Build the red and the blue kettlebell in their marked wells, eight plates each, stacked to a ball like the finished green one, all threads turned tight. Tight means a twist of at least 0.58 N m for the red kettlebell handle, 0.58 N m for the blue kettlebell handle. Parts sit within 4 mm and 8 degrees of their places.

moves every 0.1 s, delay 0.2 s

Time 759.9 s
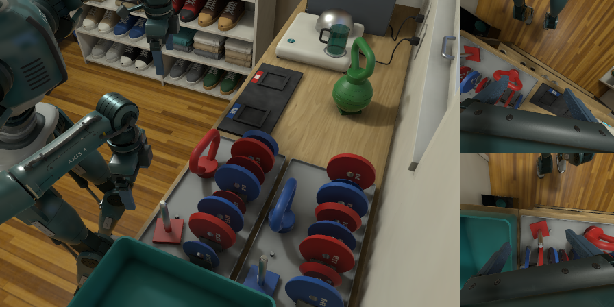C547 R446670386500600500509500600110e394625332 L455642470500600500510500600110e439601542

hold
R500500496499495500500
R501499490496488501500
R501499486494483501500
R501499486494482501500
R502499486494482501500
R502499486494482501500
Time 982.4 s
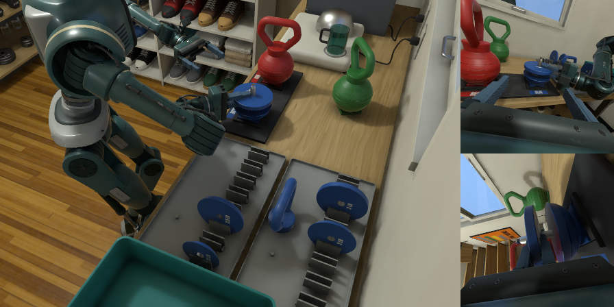C547 R514693496593504537496600498029e483655413 L483684532573510433432501426110e384666615

R498498499
R490498496
R480498492
R465499486
R460500484500501500500e485518487
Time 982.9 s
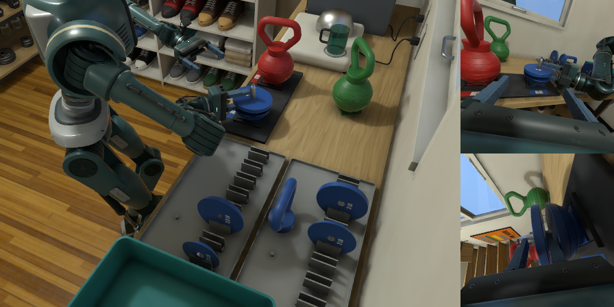C547 R511693495593503537497600498035e482656412 L483684532573510433432500426110e384666615

R469501486495504504500
R485500488489507507500
R499496488486508510500
R509490485486508511500
R517484480486507511500
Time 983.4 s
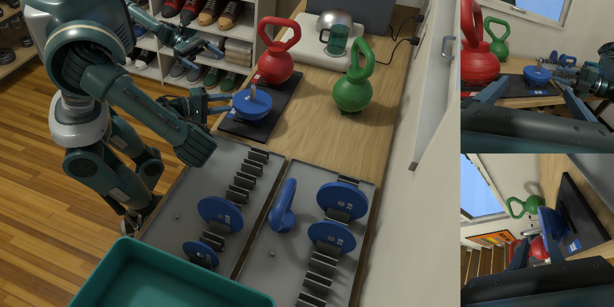C547 R500692488595515528488598487034e478660408 L483684532573510433432501426110e384666615

R521481475486505511500
R524480471486504512500
R525481468486503512500e496461471
R526483465486502512500
R527485461486500512500
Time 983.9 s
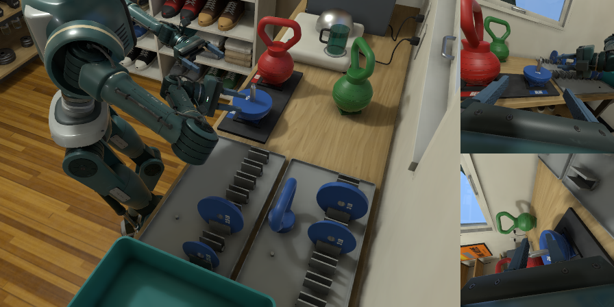C547 R511682475591540512466587464034e479644397 L483684532573510433432501426110e384666615

R527487458485499512500
R527489456486498512500
R527492456486497513500
R527493454486496512500
R527495453486495512500
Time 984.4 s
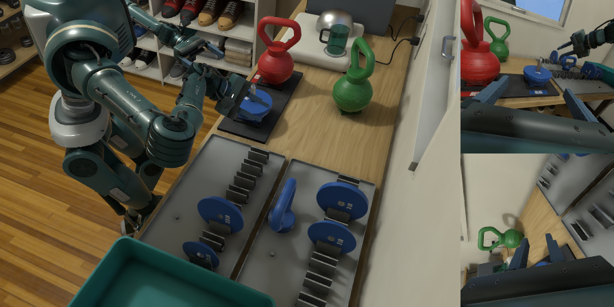C547 R525676453580560501451566443034e467629380 L483684532573510433432501426110e384666615

R528497453486494512500
R528498454486494511500
R528500454487493511500e493492495 Le501500500
R529501454487493511500
R530502455487492511500
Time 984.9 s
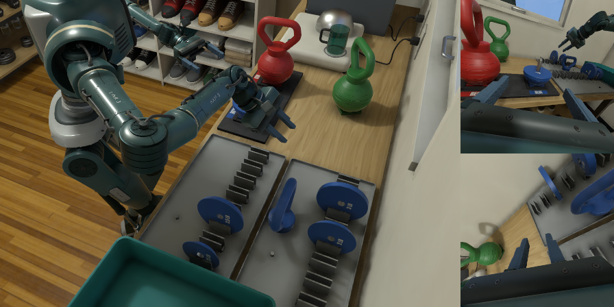C547 R540674428566575491447538424034e458624373 L483684532573510433432501426110e384666615

R530506457487491511500
R531510459487491511500
R530518464487491511500
R528522470488491510500
R517516482492494506500
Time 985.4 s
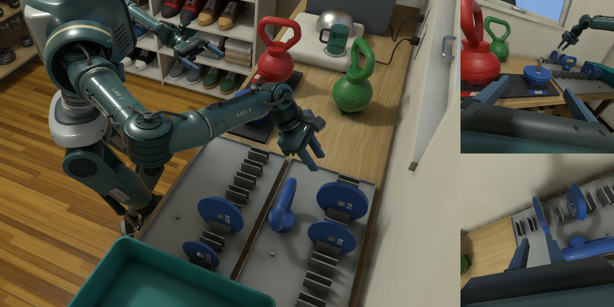C547 R556679406551584482455509411034e464623377 L483684532573510433432501426110e384666615

R506506494
hold
hold
hold
hold
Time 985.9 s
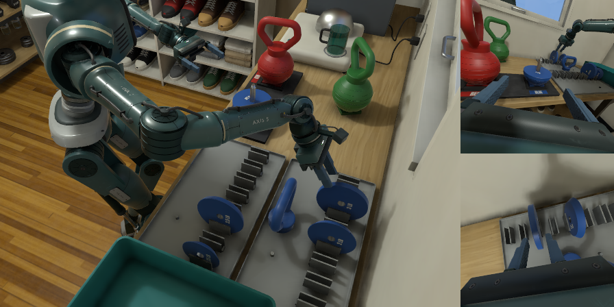C547 R561683401548585479459500409034e468624380 L483684532573510433432501426110e384666615

R506512498499500501500
R513524496e512504510
R516529495
R514526494
R511520495
R508515497
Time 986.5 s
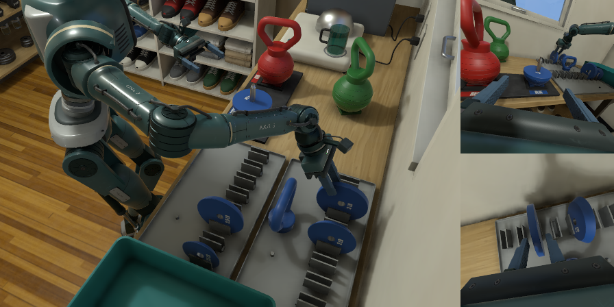C547 R566692399547586478459499409034e473627385 L483684532573510433432501426110e384666615

R505508498
hold
hold
R499500500500500500466
R500500500
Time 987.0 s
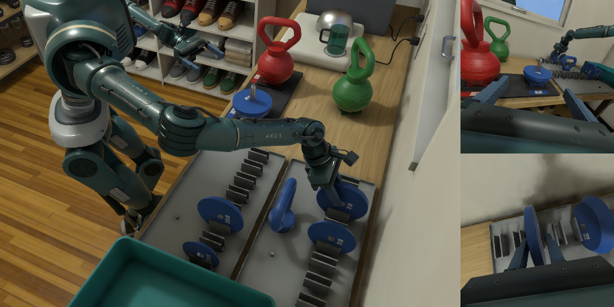C547 R569697398547585478459499409034e474629387 L483684532573510433432501426110e384666615

hold
hold
hold
hold
hold
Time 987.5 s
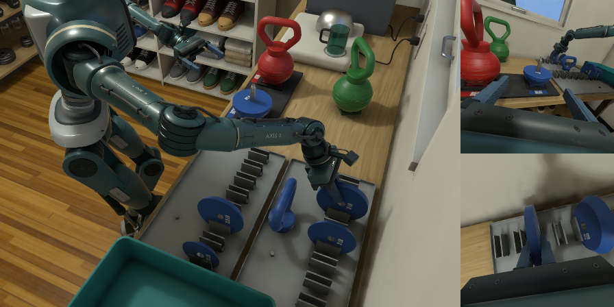C547 R569697398547585478459500409014e474629387 L483684532573510433432501426110e384666615

hold
R500489500
R500477501
R500461501
R500451501500500497500
R496450506505503493500
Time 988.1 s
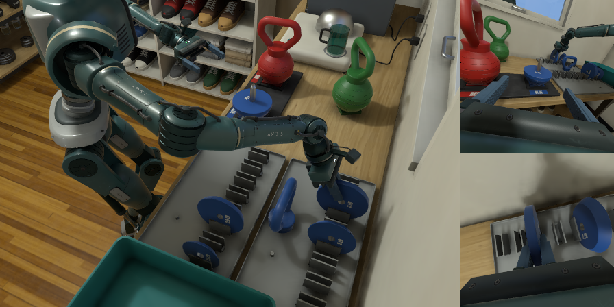C547 R569691398546586479459499409014e474626387 L483684531573510433432501426110e384666615

R492458514509505489500
R485467525512506487500e480493481
R478474534513506488500e479495482
R472478540514506489500e479498483
R469481541513506489500e482501486
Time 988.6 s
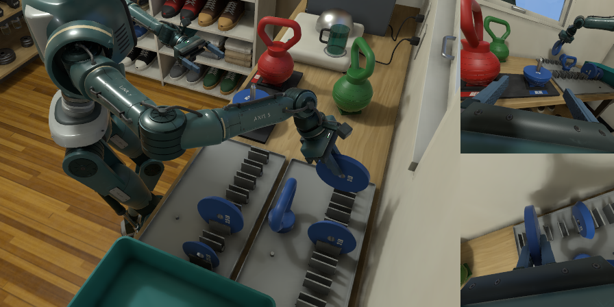C547 R563674407557581488453521414014e465622378 L483684531573510433432501426110e384666615

R469483543513505488500e485502489
R470485544514504488500e488502492
R470486545515503489500e491502494
R470486545515503489500
R470487546515503488500
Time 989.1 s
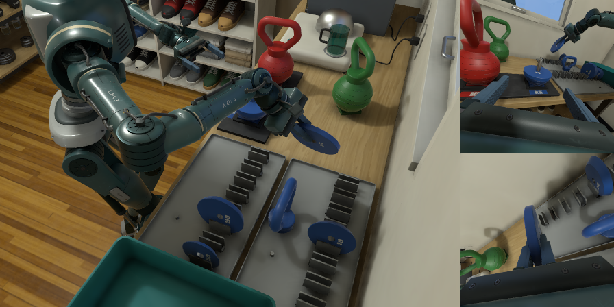C547 R547667429571570501452550428014e458623373 L483684531573510433432501426110e384666615

R471489546515503488500
R472491547515503489500
R473492547515502489500
R474493548515501488500e522508518
R476494548515501488500e527509523
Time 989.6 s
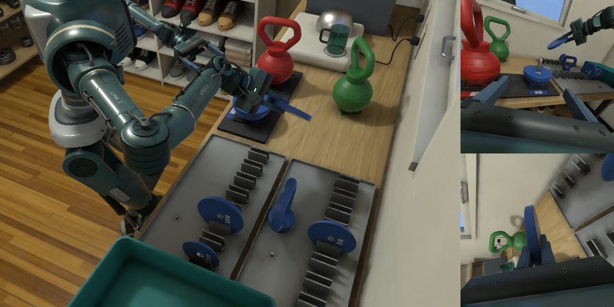C547 R532664454583554514460575447014e462626376 L483684531573510433432501426110e384666615

R477496548515501488500
R478499547515500488500
R478503546516499488500
R481506544516498488500
R483510540515497488500
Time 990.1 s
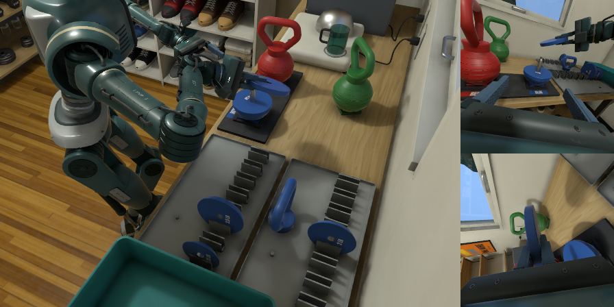C547 R520664479592532524475593471014e477636391 L483684531573510433432501426110e385666616

R486513535515496487500
R489518528515496487500e502530523
R492520520514495489500e498524516
R495512510508496493500
R498502503503498496500
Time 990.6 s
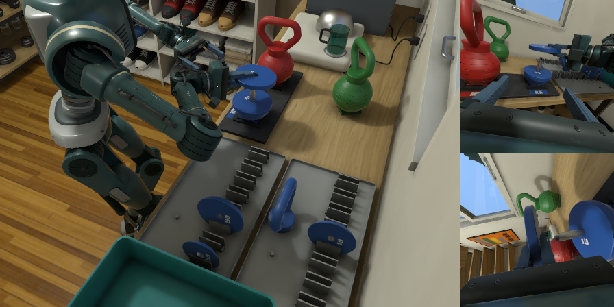C547 R514674496593507535494600497014e481652406 L483684532573510433432501426110e384666615

hold
hold
R500504499500501498500
R500512498
R500517498
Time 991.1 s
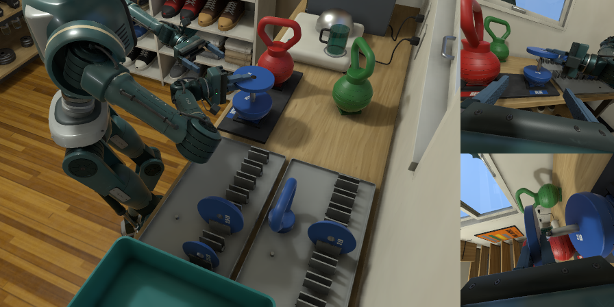C547 R514677496593504537496600498014e480654406 L483684532573510433432501426110e384666615

R500515499
R499517501
R499521499
R500514499
hold
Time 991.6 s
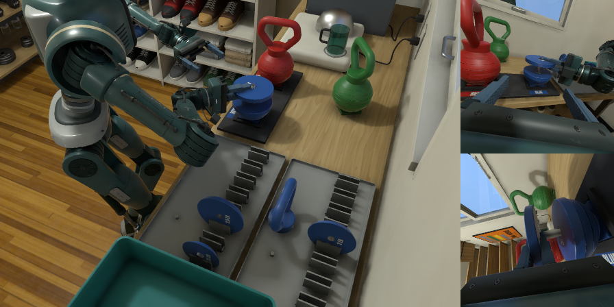C547 R514688496593504537496600498014e478659407 L483684532573510433432501426110e384666615

hold
hold
R500497499501501498520
hold
hold
hold
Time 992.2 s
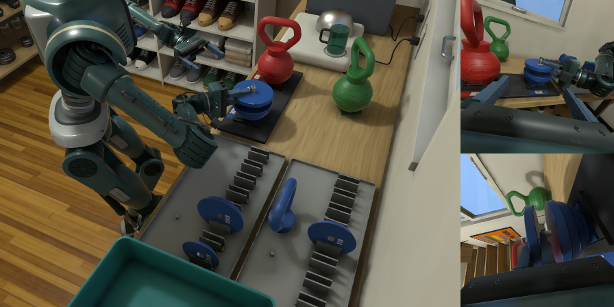C547 R513689496593504536496600499025e478660408 L483684532573510433432501426110e384666615

R495499497e501499500
R486499494e499500498
R473499490e494505494
R461500486e490509492
R464501485497500502500e493504490
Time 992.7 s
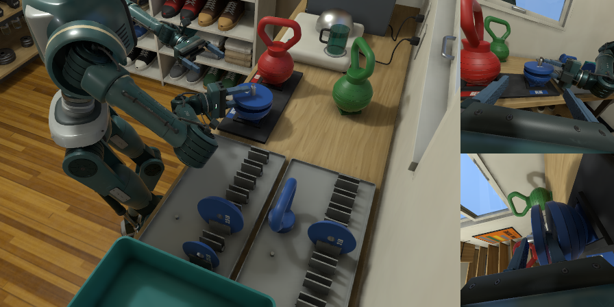C547 R511689495593503536497600499035e477661407 L483684532573510433432500426110e385666615

R480503487491499508500e497494488
R497504485486498511500
R510503479485497512500
R517501471486497513500
R520499464486497513500
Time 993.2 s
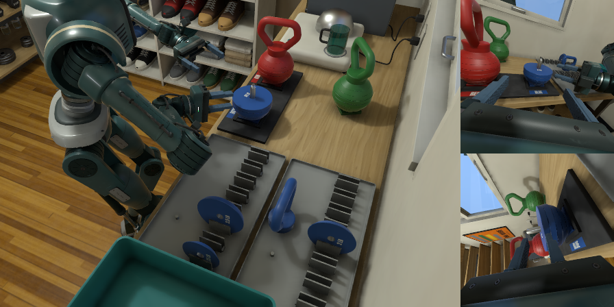C547 R500690487591518536487598485034e475655398 L483684532573510433432501426110e384666615

R521498460486498512500
R519499458486498511500e476460463
R515500456485497512500
R511500453485497512500
R506499451485498511500
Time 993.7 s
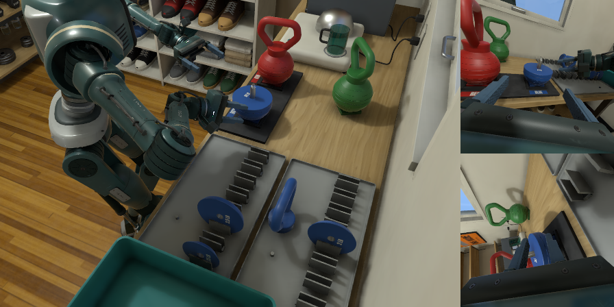C547 R511690467583546532468586460034e463635377 L483684532573510433432501426110e384666615

R502498451485498511500
R497497453486498511500
R494496454486498510500
R489494455487497510500
R485493454487496511500
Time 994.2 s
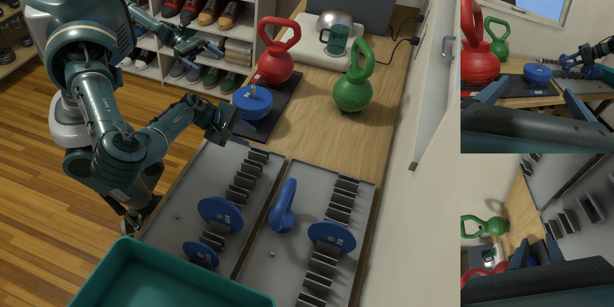C547 R512688442570569520455564438034e441627365 L483684532573510433432501426110e384666615

R482491454487496512500
R478490453486496512500
R474489452486495511500e457504497
R470489453487494511500
R468490455487493511500
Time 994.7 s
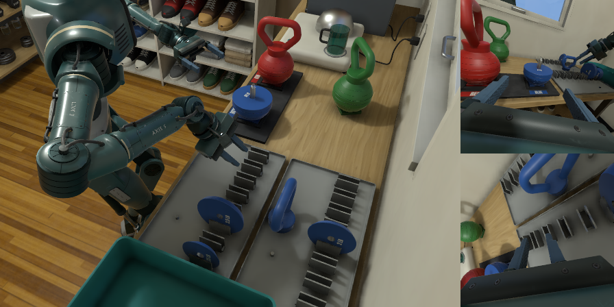C547 R503684417554584506450538422034e418627361 L483684532573510433432501426110e384666615

R466492456487493511500
R471498462486492510500e469498503
R479506470484492508500
R489508481487494505500
R495505492493497502500
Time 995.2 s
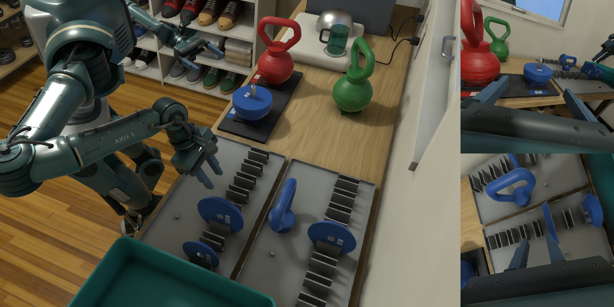C547 R487680395538592491456509411034e401627362 L483684532573510433432501426110e384666615

R499501498
hold
hold
hold
R506513497501500500500
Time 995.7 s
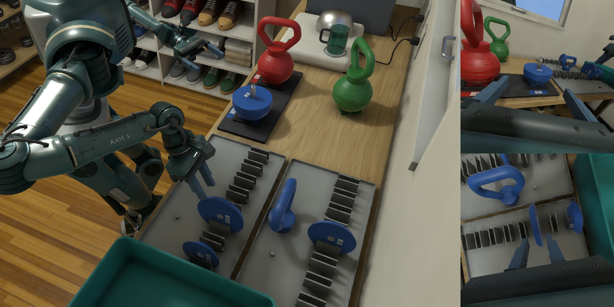C547 R485682391536592484460500408034e401626362 L483684532573510433432501426110e384666615

R511525494
R512530493
R511527495e514502498 Le500500500
R509522496
R507516497
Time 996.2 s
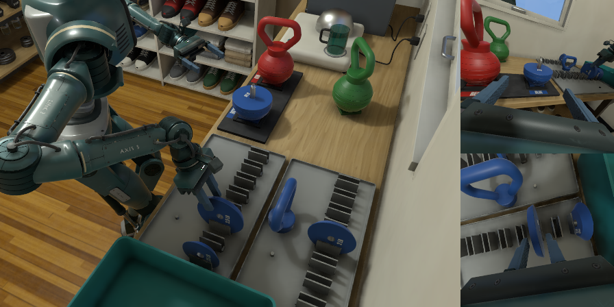C547 R490693389536592485460500408034e406625361 L483684532573510433432501426110e384666615

R503509499
hold
hold
R500499500500500500466
hold
hold
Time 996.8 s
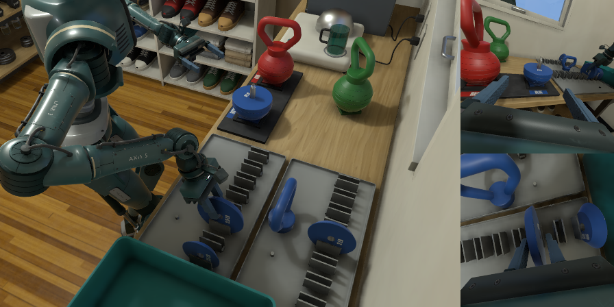C547 R491697388536592484460500408034e409625361 L483684532573510433432501426110e384666615

hold
R500500500
hold
hold
hold
R500490501
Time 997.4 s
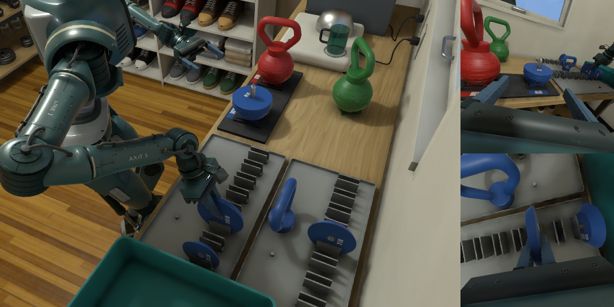C547 R491697388536592484460500408014e409625361 L483684532573510433432501426110e384666615

R500478501
R502462500e490503501
R501454502500500497500
R504463508505503493500
R509477516510506489500
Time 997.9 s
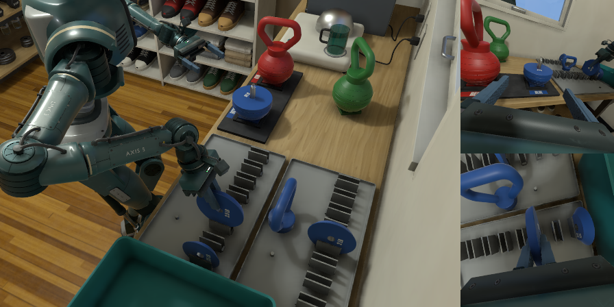C547 R492686389535592485460501408014e406626361 L483684531573510433432501426110e384666615

R516489530513506486500
R522495542513506486500e514506498
R526498550514505487500e528506498
R528498553515504487500e535503499
R526496554515504487500e538499500
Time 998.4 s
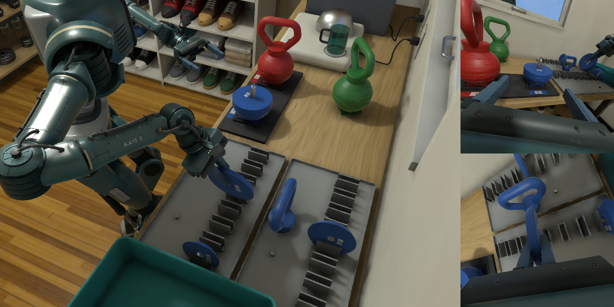C547 R501681405554584500453530417014e411628361 L483684531573510433432501426110e384666615

R525493554515504488500e541498502
R524490554516503488500
R523488553516502488500
R520486553516502488500
R517485553516502488500
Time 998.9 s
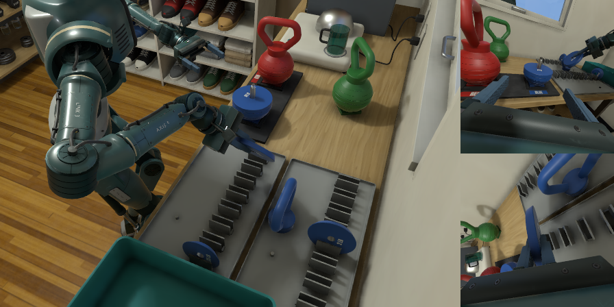C547 R514680433570569518457560433014e433627363 L483684531573510433432501426110e385666615

R513483554517502488500
R509483555517503488500e550497524
R504482557516503487500
R500483558516502487500
R494487557517502488500
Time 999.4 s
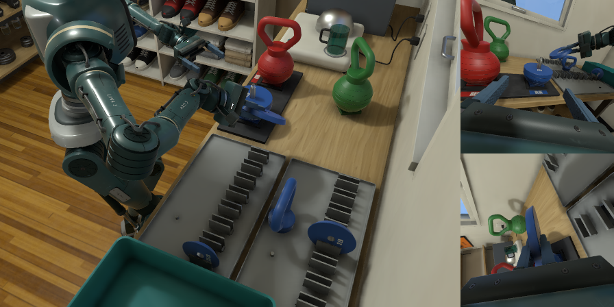C547 R521673461583547531469584456014e460626374 L483684531573510433432501426110e384666615

R490489555517502487500
R486494551516502487500e537530551
R485500546516502487500e529534552
R487509536516502487500e517538545
R490514526516502488500e508536535
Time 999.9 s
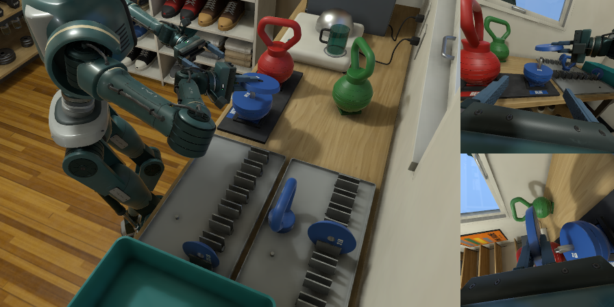C547 R516671489591519536486598484014e481640399 L483684532573510433432501426110e384666615

R494510513510501492500
hold
R500496500501500497500
hold
hold
